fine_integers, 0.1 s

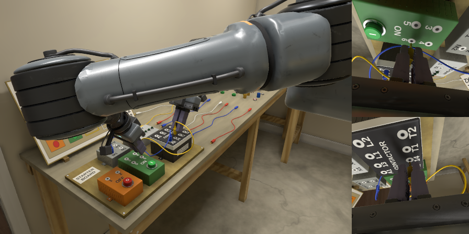R 437 20 942, 0 49 -87, -100 0 0, 10. L 481 163 913, 0 -50 -87, 100 0 0, 11. Base. Camera -19 642 1353, 54 -72 -43, -80 -60 0
43660,1985,94186,-19344,19328,5127,1047,48082,16346,91317,19266,19299,-5165,1057,0,0,0

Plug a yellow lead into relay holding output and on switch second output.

43580,1925,93586,-19342,19327,5126,28,48080,16346,90717,19262,19299,-5154,0,5,10,-2
